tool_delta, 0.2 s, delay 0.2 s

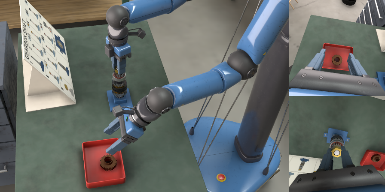R -67 978 1077, 0 100 0, 56 0 -83, 27. L -80 998 757, -66 74 -10, -15 0 99, 68. Base. Camera 1155, 2 72 69, 100 -3 0

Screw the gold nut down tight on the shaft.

R500500499500500599490 L500500500 B500500500
